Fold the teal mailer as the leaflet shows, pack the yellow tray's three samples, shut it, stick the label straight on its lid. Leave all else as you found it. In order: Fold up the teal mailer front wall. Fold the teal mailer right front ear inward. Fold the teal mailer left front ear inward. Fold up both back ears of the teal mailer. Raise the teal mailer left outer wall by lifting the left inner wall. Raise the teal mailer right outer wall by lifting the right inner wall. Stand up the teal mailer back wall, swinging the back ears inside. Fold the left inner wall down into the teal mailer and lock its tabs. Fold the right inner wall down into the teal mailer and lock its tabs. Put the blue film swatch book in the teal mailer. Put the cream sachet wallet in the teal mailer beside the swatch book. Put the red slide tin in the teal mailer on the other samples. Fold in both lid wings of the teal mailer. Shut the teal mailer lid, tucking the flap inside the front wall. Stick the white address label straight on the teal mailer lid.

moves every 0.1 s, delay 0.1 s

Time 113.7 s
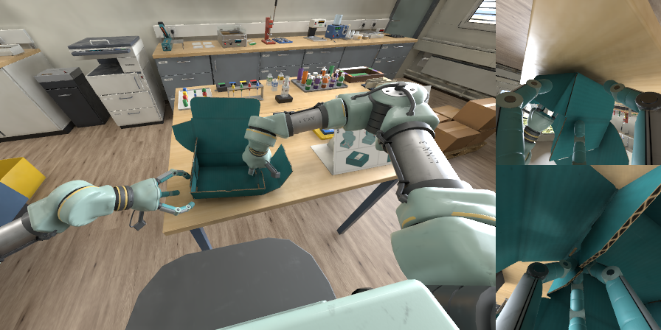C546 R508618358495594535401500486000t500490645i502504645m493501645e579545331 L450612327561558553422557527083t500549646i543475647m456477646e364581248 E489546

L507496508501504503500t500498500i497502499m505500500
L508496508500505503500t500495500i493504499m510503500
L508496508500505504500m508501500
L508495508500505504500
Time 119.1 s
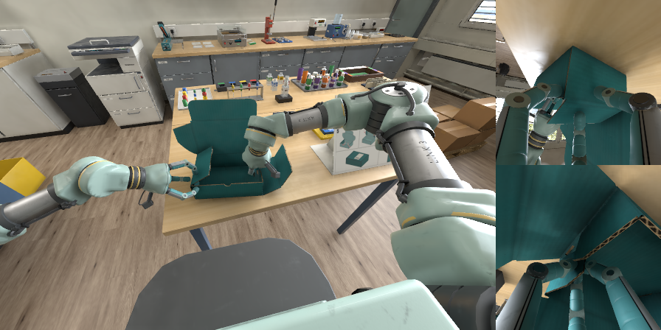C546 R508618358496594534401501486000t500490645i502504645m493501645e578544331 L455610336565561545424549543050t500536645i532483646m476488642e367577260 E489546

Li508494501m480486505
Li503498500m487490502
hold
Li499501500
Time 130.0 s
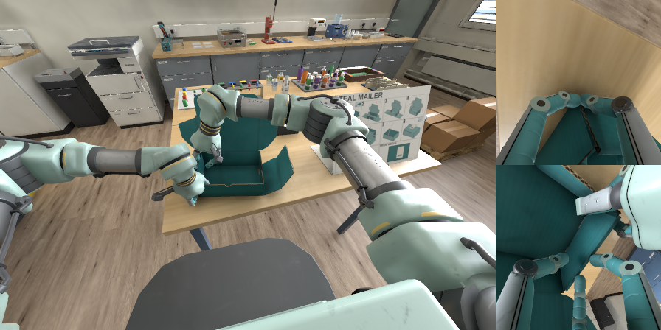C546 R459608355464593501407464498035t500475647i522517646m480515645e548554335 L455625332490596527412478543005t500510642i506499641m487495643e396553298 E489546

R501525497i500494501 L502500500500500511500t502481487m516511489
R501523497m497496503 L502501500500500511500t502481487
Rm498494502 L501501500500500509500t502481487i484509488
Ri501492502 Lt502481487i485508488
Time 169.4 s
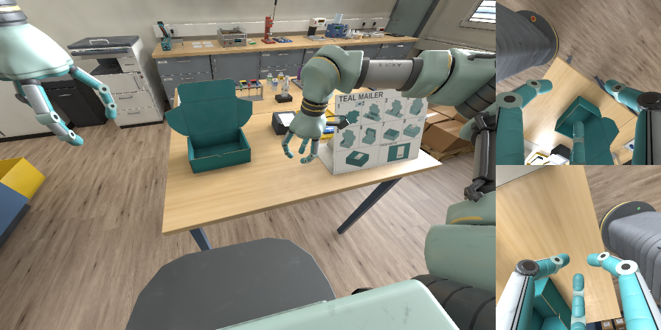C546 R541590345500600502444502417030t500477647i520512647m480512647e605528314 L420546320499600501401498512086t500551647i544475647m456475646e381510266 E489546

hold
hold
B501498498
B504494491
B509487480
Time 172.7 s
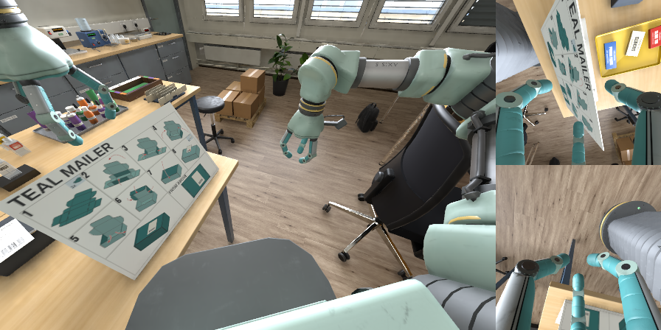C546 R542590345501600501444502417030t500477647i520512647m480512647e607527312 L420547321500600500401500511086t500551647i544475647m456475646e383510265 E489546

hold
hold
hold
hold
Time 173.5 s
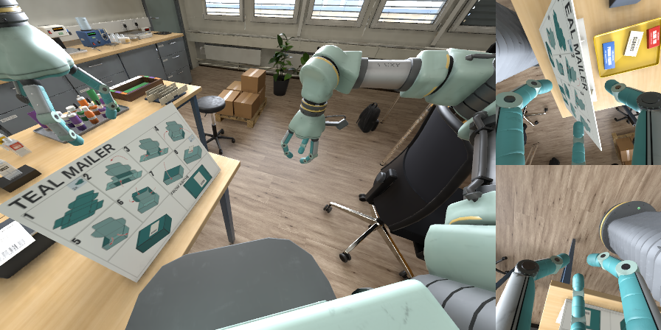C546 R541590345501600501444502417030t500477647i520512647m480512647e606528313 L420546320499600501401499512086t500551647i544475647m456475646e381510266 E489546

hold
hold
hold
E503500
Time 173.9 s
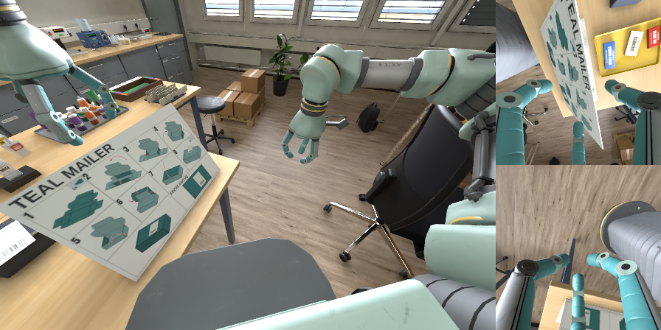C546 R541590345500600502444502417030t500477647i520512647m480512647e605528314 L420546320498600501401498512086t500551647i544475647m456475646e380510267 E489546

E520500
E548500
E583500
E615500
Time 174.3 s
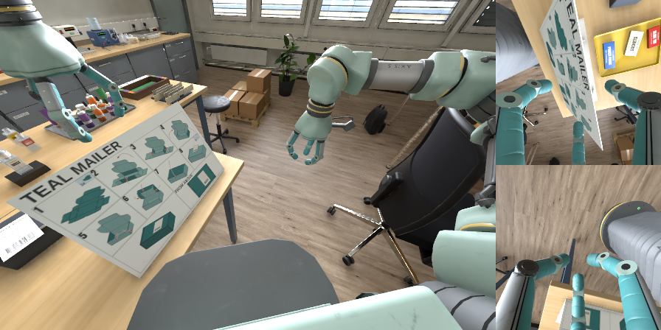C546 R552590341501600502437502423030t500477647i520512647m480512647e612528304 L429546327499600501402498521086t500551647i544475647m456475646e385510278 E494546

E641500
E656500
E660500
E651500
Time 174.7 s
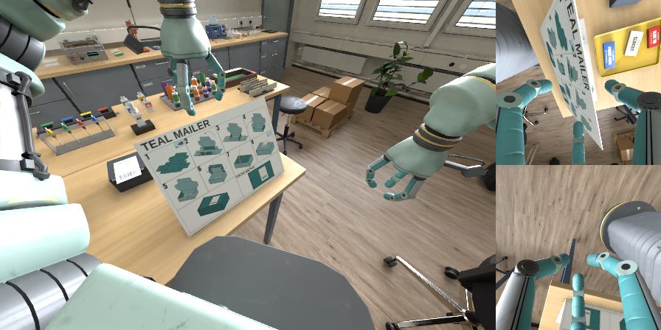C546 R603590298501600501405502467030t500477647i520512647m480512647e635528234 L491546351499600501428498569086t500551647i544475647m456475646e427510331 E526546

E631500
E601500
E564500
hold
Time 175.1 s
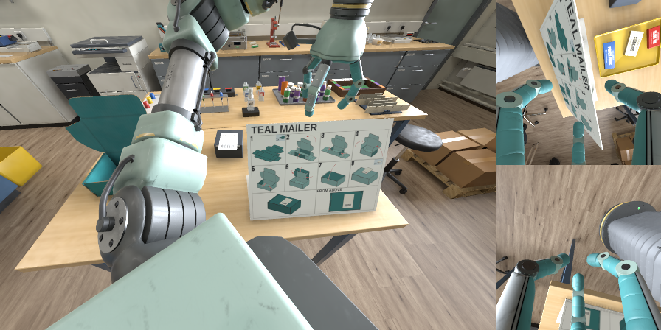C546 R624590237502600500402502519030t500477647i520512647m480512647e619528166 L554546339500600502472498596086t500551647i544475647m456475646e489510354 E556546

hold
hold
hold
hold
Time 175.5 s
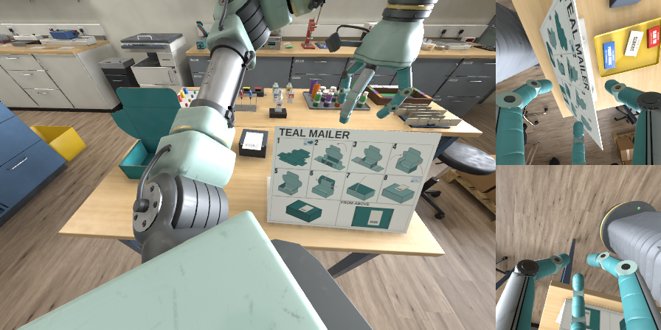C546 R624590228502600500404502527030t500477647i520512647m480512647e614528158 L562546335500600502479498598086t500551647i544475647m456475646e498510355 E560546

hold
L500500520500496500500
L502501542500491500500
L504502562500487500500
L505503568500486500500
L505508567500486499500
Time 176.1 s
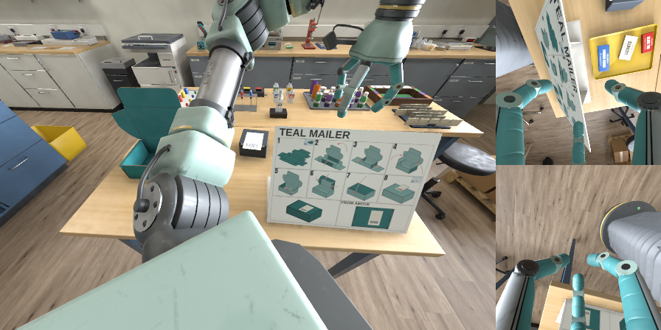C546 R624590228502600500404502527030t500477647i520512647m480512647e614528158 L563547348500600501471499596086t500551647i544475647m456475646e497511356 E560546

L505515563500486499500
L505528557500486499500
L504539550500486500500
L503551538501485500500
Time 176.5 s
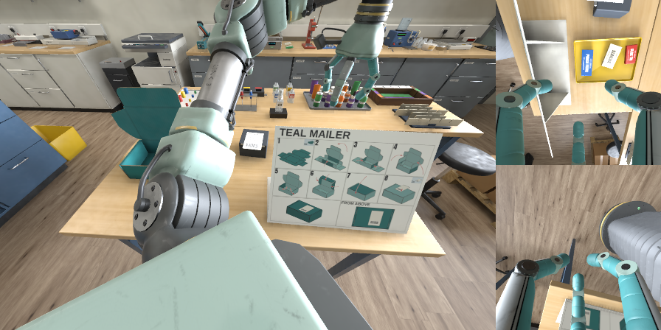C546 R624590228502600500404502527030t500477647i520512647m480512647e614528157 L565552367500600500456500590086t500551647i544475647m456475646e498516358 E560546

L502559526501485500500
L500565514501486500500
L499567508500486500500
L499568503500486499500
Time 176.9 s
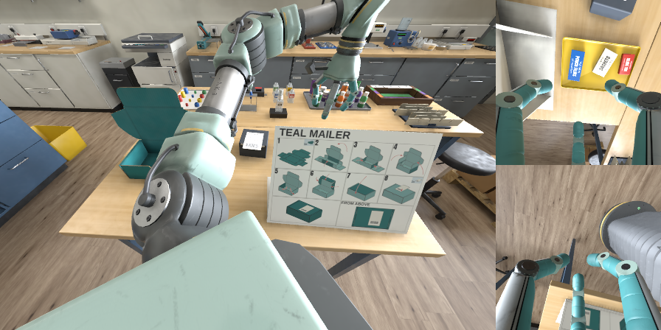C546 R624590228502600500404502527030t500477647i520512647m480512647e614528157 L566571376500600501443499582086t500551647i544475647m456475646e497528363 E560546

L499568500500486499500
L499569498500486499500
L499568498500486500500
L499568498500485500500
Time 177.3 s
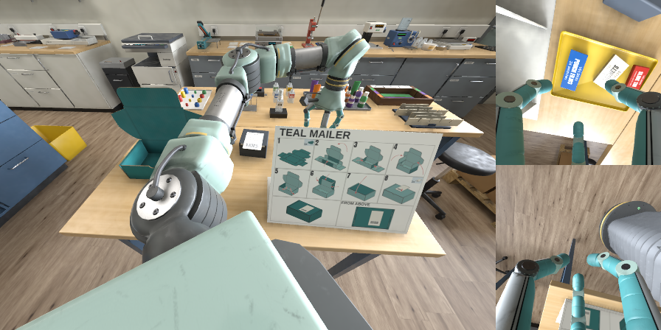C546 R624590228502600500404502527030t500477647i520512647m480512647e614528157 L566593377500600501431499572086t500551647i544475647m456475646e496542366 E560546

L499565498499486500500
L499547498500490499500
L499526498
L499508499500498499500
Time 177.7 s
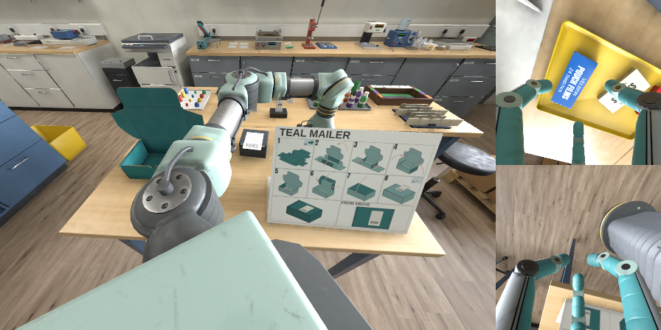C546 R624590228502600500404502527030t500477647i520512647m480512647e614528157 L566613376500600500421500562086t500551647i544475647m456475646e495551367 E560546

hold
hold
hold
hold
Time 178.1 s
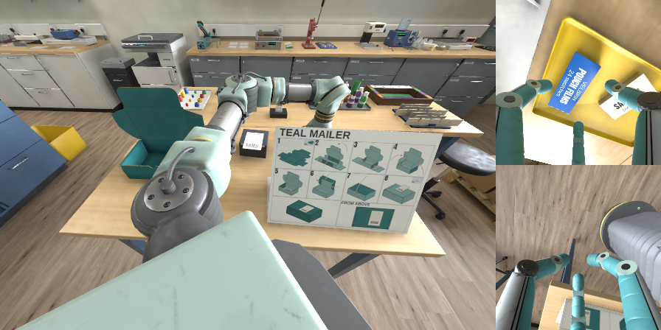C546 R624590228502600500404502527030t500477647i520512647m480512647e614528157 L566614377500600500421500561086t500551647i544475647m456475646e495552367 E560546

L500498499
hold
L500498499
L500498499
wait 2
L499508500
L499518500
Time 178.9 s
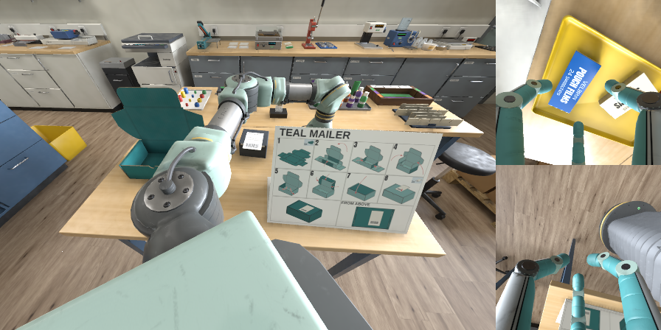C546 R624590228502600500404502527030t500477647i520512647m480512647e614528157 L566614377500600500421500561086t500551647i544475647m456475646e496552367 E560546

L499524500
L499524500
L499520499
L499518499
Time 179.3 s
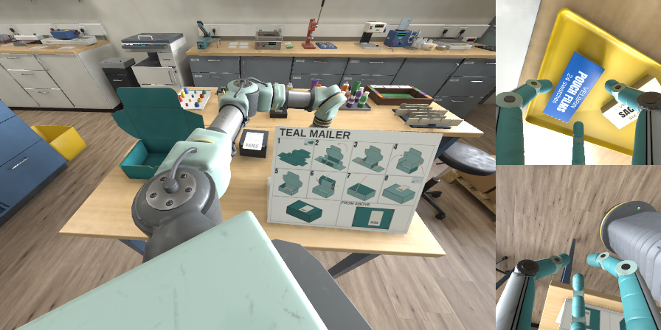C546 R624590228502600500404502527030t500477647i520512647m480512647e614528157 L566622377500600500421500561086t500551647i544475647m456475646e496556367 E560546

hold
L499506499
hold
Lt500496500i496502500m504502500
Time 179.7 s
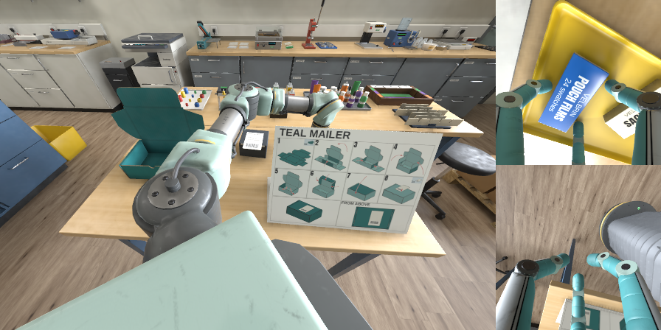C546 R624590228502600500404502527030t500477647i520512647m480512647e614528157 L566625377500600500421500561086t500551647i544475647m456475646e496558367 E560546

Lt500488500i489506500m511506500
Lt500488500
Lt500488500i489506500m510506500
Lt500499500i499501500m501500500
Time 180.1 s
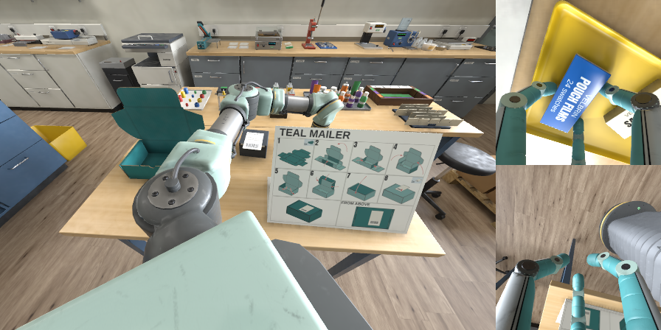C546 R624590228502600500404502527030t500477647i520512647m480512647e614528157 L566625377500600500421500561066t500539647i537479647m465480647e496558367 E560546

Lt500498499i493504499m504502499
Lt500495498i489507497m508503498
hold
Lt500492498i487507497m510503498
Lt500493499i488507498
Lm509501498
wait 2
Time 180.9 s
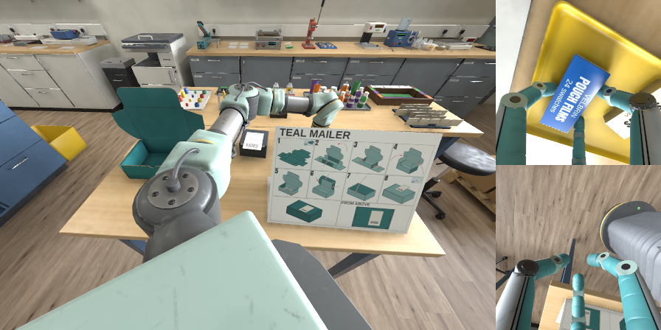C546 R624590228502600500404502527030t500477647i520512647m480512647e614528157 L566625377500600500421500561061t500537646i537479647m468483646e496558367 E560546

hold
L500498499i488508498m509500499
L500493499
L500486499
L499472499
L499461499i487507497m507504498
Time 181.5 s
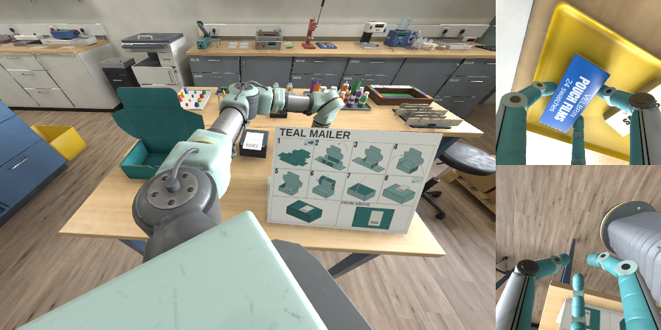C546 R624590228502600500404502527030t500477647i520512647m480512647e614528157 L566622377500600500421500561061t500537646i538479647m469482646e496556367 E560546

L499466499
L499478499
hold
Lm508500498
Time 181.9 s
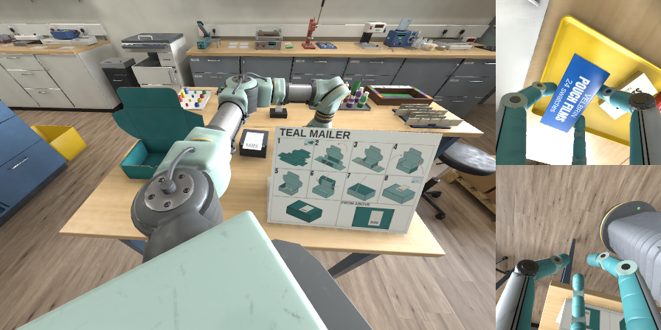C546 R624590228502600500404502527030t500477647i520512647m480512647e614528157 L566614377500600500421500561060t500536646i537479647m469485646e496552368 E560546

L500498499
hold
L492488499500496500500
L479472500500490500500
L462461501500485500500i488509498m508499499
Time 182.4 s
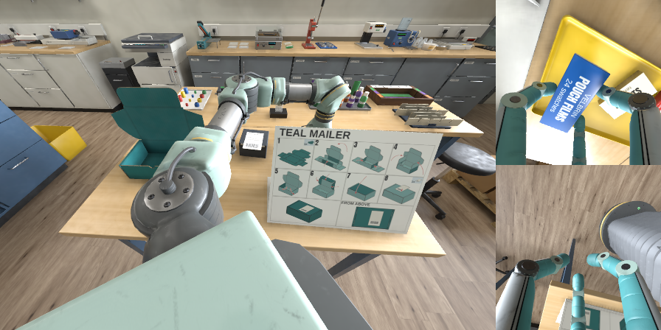C546 R624590228502600500404502527030t500477647i520512647m480512647e614528157 L565613377500600500420500560060t500536646i537479647m469484646e494551368 E560546

L447461500500482500500
L436470499500481500500
L430481498500480500500i487507497m506502498
L428489498500480500500
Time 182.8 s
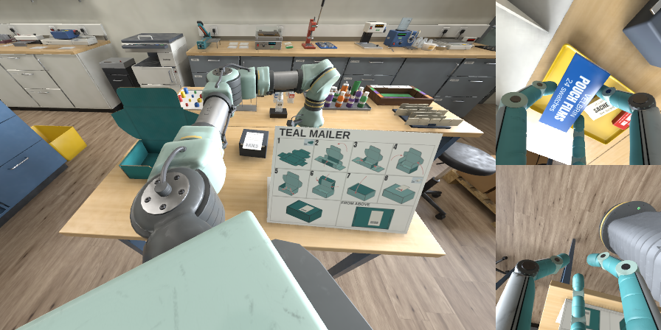C546 R624590228502600500404502527030t500477647i520512647m480512647e614528157 L549602377501600500410500543060t500536646i538479647m470484646e476548369 E560546

L427493497500480501500
L427495495500480501500
L427496492500480501500
L427497489499480500500
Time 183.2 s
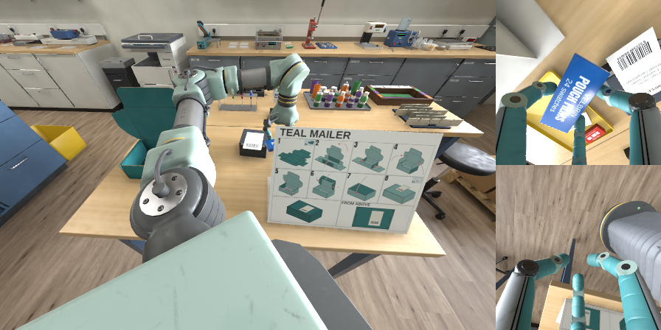C546 R624590228502600500404502527030t500477647i520512647m480512647e615528157 L527600377500600501403500522060t500536646i537479647m469485645e454550366 E560546

L427498487500480500500
L427498486500480500500
L427499485500480501500
L428498485499480501500m507500499e442519464
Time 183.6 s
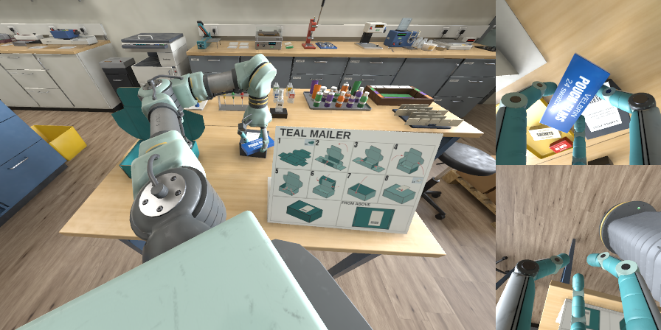C546 R624590228502600500404502527030t500477647i520512647m480512647e615528157 L504600373501600501400501501060t500536646i537479647m469485645e433555357 E560546

L428499485499480501500
L428499486500481500500
L428500487500481500500
L427500488500480501500
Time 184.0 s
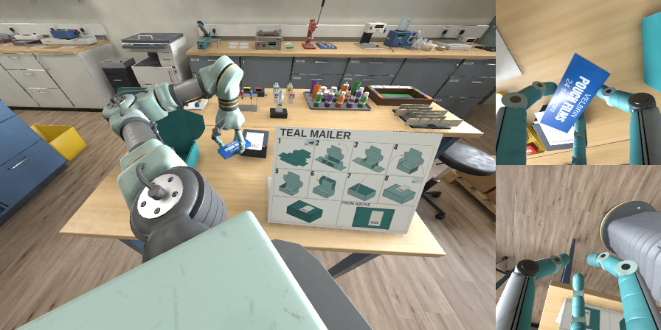C546 R625590228502600500404502527030t500477647i520512647m480512647e615528158 L481600369501600500402501479060t500536646i537479647m469485646e415561344 E560546

L427499490500480501500
L427500493500480501500i488509498m508500499
L427499497500480501500
L427500501500480500500
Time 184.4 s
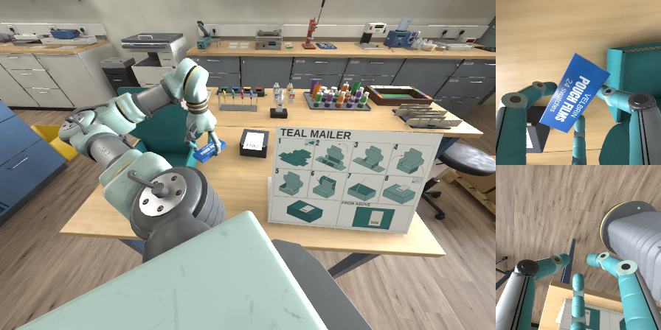C546 R625590228502600500404502527030t500477647i520512647m480512647e615528158 L458600367500600500409500458060t500536646i538479647m470485646e401562327 E560546

L427499503500480500500
L426500503500480500500i486506497m506502498
L426500503500480501500
L426500503500480501500
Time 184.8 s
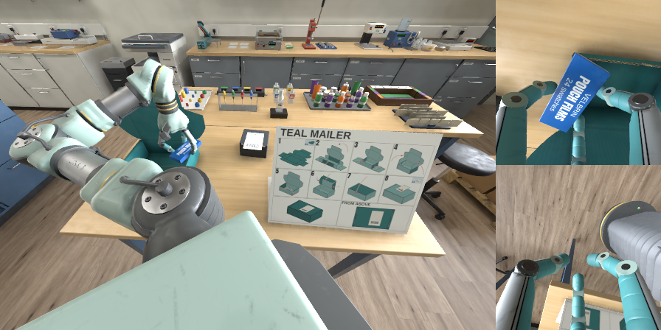C546 R625590228502600500404502527030t500477647i520512647m480512647e615528158 L435601368501600500420500439060t500536646i538479647m470485646e394560312 E560546

L427500503500480501500
L428502506500480501500i488508497m507500499e493499479
L430507512500481501500e497502490
L442509514501484501500e500504500
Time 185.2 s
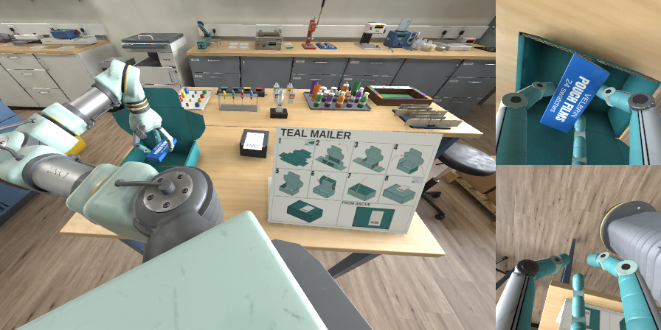C546 R625590228502600500404502527030t500477647i520512647m480512647e615528158 L412601370500600500436500423059t500536646i537479647m469485646e391559305 E560546

L463507510e501503503
L483503505501495500500i489508497m508499498e501502503
Le500499500
hold
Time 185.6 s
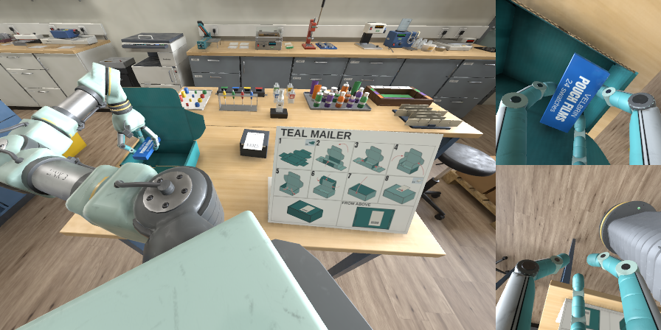C546 R625590228502600500404502527030t500477647i520512647m480512647e616528158 L400604373500600500445500417059t500536646i538479647m470485646e391560305 E560546

L500498498
hold
hold
L500518498500498500500
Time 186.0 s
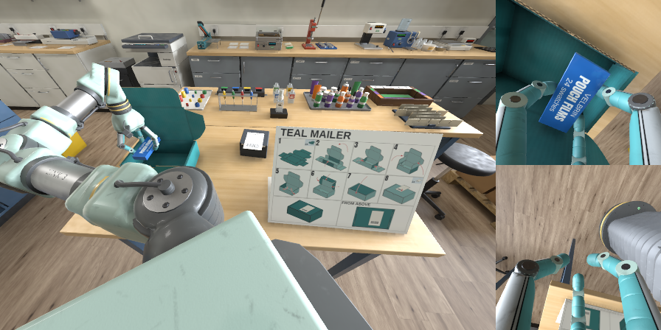C546 R625590228502600500404502527030t500477647i520512647m480512647e615528158 L400604374500600500445500417059t500536646i538479647m470485645e391559305 E560546

L501537497500497500500
L501551496500497500500
L501551497
L500542498500499500500e502522496
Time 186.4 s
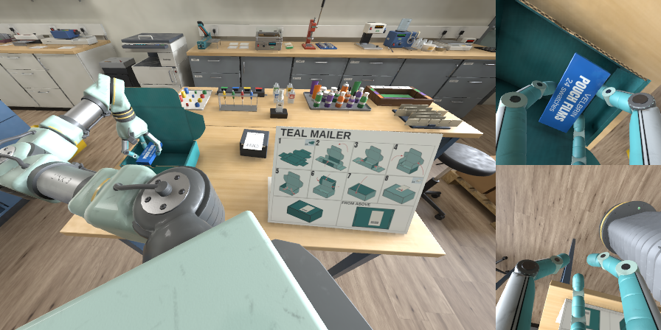C546 R625590228502600500404502527030t500477647i520512647m480512647e615528158 L400615373500600500447500415059t500536646i538479647m470485645e391568304 E560546

L500531499t500496499i490506498m505500499e502516498
L500517499t500499500i497502500m502500500
L500507499t500501500i501500500m499500500
Lt500502500i502499500m498499500
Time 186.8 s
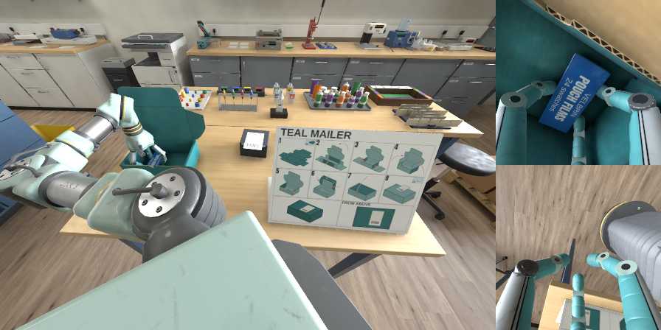C546 R625590228502600500404502527030t500477647i520512647m480512647e615528158 L401625373500600500448500415061t500536646i539479647m470485646e392571303 E560546

Lt500504500i502499500m497498500
Lt500504500i503498500m496497500
Lt500509500i507495499m491493500
Lm492494501
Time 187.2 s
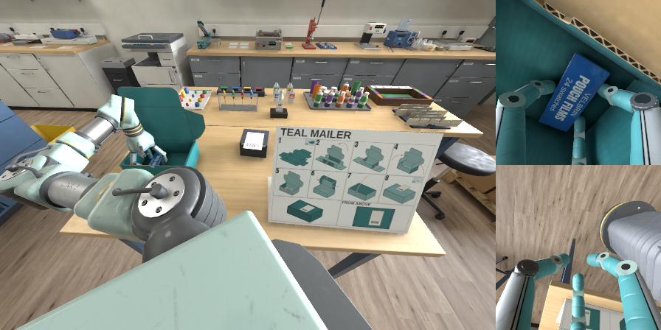C546 R625590228502600500404502527030t500477647i520512647m480512647e615528158 L401625373500600500448500415068t500541646i541478647m466483646e392571304 E560546

Li505496500m494495501
Li499500500
Li495502500
Li495503500
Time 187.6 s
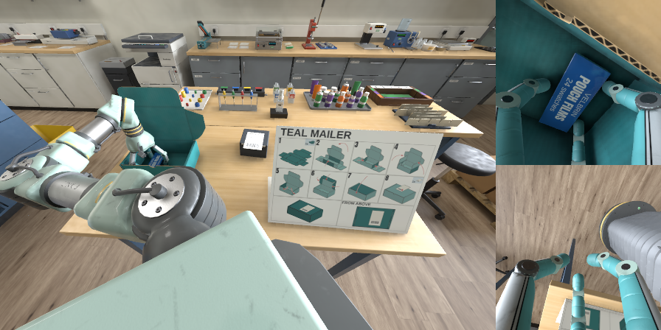C546 R625590228502600500404502527030t500477647i520512647m480512647e615528158 L401625373500600500448500415082t500547646i546474646m459477647e392571303 E560546

hold
hold
L500482499
L500464498
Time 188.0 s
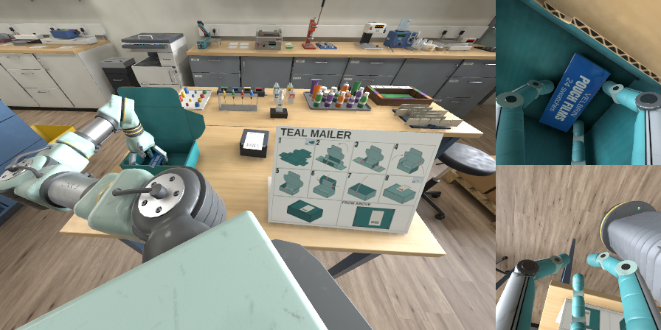C546 R625590228502600500404502527030t500477647i520512647m480512647e615528158 L400625373500600500448500415079t500547646i542476646m459477647e392571303 E560546

L501447497
L505441495500501500500t500504500i503498500m496497500
L520447491500506500500t500508500i506496500m493496500
L538456488500513500500e499476501
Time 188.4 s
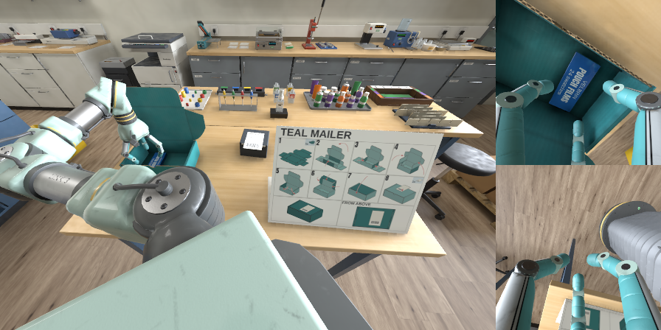C546 R625590228502600500404502527030t500477647i520512647m480512647e615528158 L402608372500600500447500415086t500551646i544475647m456475647e391560304 E560546

L556472488500519500500m497498500e502488508
L566484490500522500500e505498516
L571493493500523500500
L572497494500523499500
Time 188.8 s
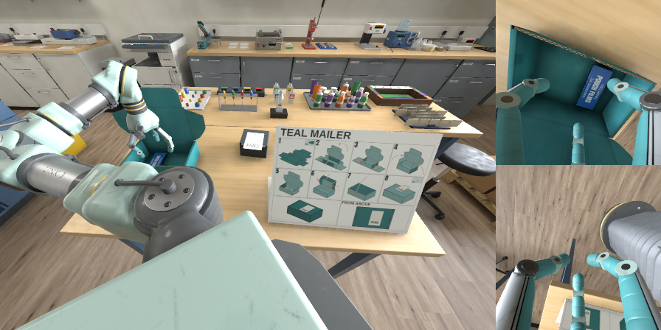C546 R625590228502600500404502527030t500477647i520512647m480512647e615528158 L421601369499600500430500429094t500555646i547472647m453473647e392557307 E560546

L573498494500524499500
L573498494500524499500
L573497494500524500500
L573497495500524500500e526502549
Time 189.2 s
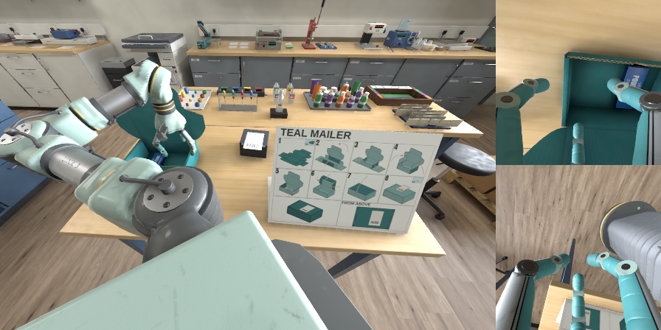C546 R625590228502600500404502527030t500477647i520512647m480512647e615528158 L444601368499600501414500449094t500555646i548472647m453473647e396557319 E560546

L573497499500524499500e532502553
L572497503500524499500e537501555
L572497509500524499500e545497558
L571497512500524500500e550495557
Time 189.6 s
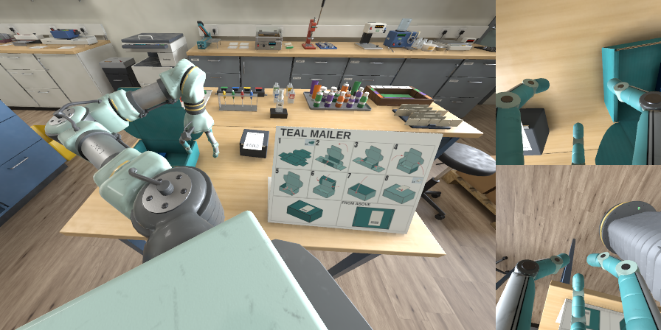C546 R625590228502600500404502527030t500477647i520512647m480512647e615528158 L467601368500600501404500474094t500555646i548472647m453473647e407557335 E560546

L571497516500523500500
L570497517500523500500
L570498521500523499500
L568498523500524499500
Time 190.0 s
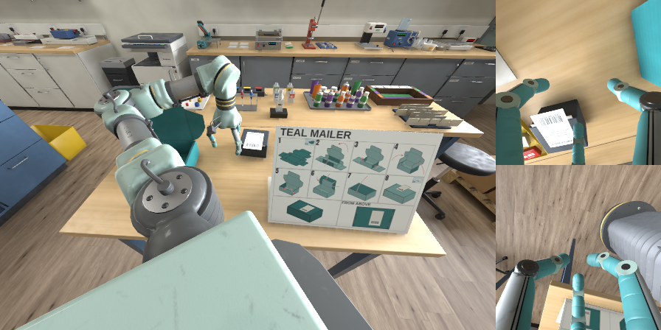C546 R625590228502600500404502527030t500477647i520512647m480512647e615528158 L489600374499600500400499499094t500555646i548472647m453473647e424555352 E560546

L568498526500524499500
L567498527500524499500
L568499527500524500500
Re501501501 L568500527501524500500e569494524
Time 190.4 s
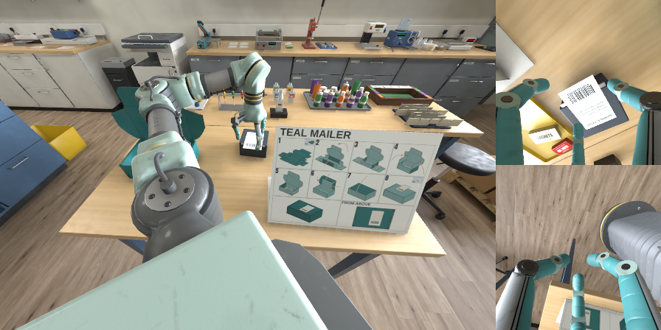C546 R625590228502600500404502527030t500477647i520512647m480512647e615528158 L511600383500600499403500525094t500555646i548472647m453473647e444553363 E560546

L568502525501524500500
L568504524501524499500
L568505523501524499500
L568507523501524499500
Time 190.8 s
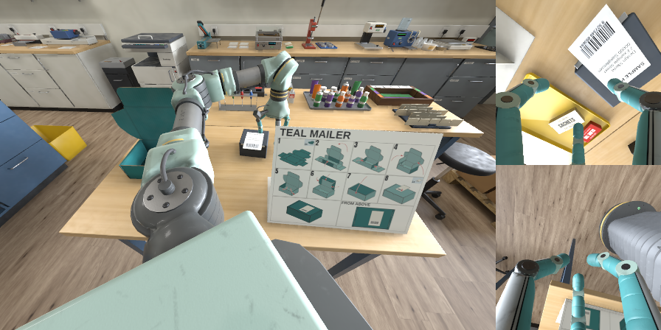C546 R624590228502600500404502527030t500477647i520512647m480512647e615528157 L533602391500600499413500550094t500555646i548472647m453473647e466552368 E560546

L566511523501523500500
L564517523501523500500
L559527524501523500500
L553532523501523499500
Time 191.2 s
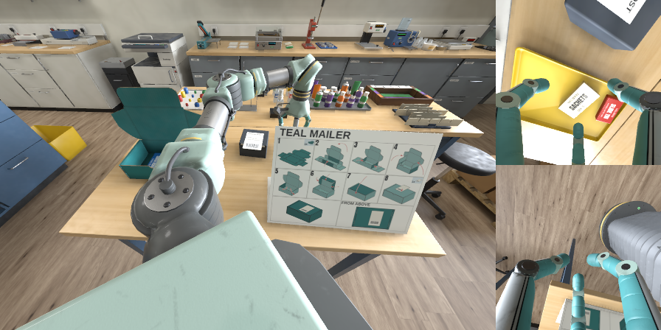C546 R624590228502600500404502527030t500477647i520512647m480512647e614528157 L553607399500600499429500570094t500555646i548472647m453473647e490552368 E560546

L536527517501517499500
hold
L505505503
hold
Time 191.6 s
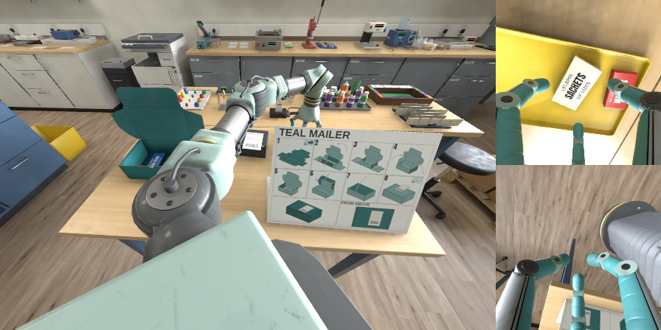C546 R624590228502600500404502527030t500477647i520512647m480512647e614528157 L562614403500600500440500580094t500555646i548472647m453473647e502555366 E560546

hold
hold
R500499499 L500509499t500496500i497502500m503502500
L500518500500499500500t500492500i492505500m508505500
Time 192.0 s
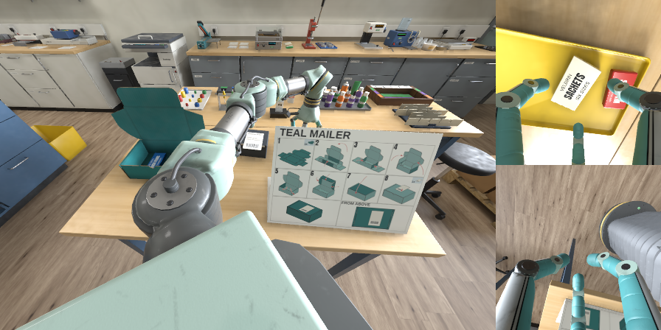C546 R624590228502600500404502527030t500477647i520512647m480512647e614528157 L563614403500600500440500580093t500554646i547473647m453473647e502555366 E560546

L500524500t500497500i497502500m502501500
L499523500t500502500i501499500m498499500
L499520499
L499517498
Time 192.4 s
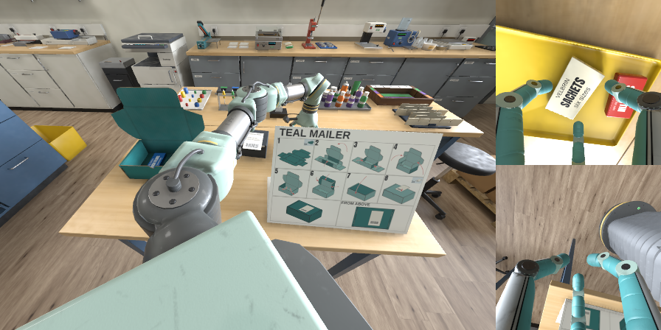C546 R624590228502600500404502527030t500477647i520512647m480512647e614528157 L563622404500600500439500580088t500552646i545474647m455474647e503559365 E560546

L500511498
hold
hold
Lt500495500i496502500m503502500
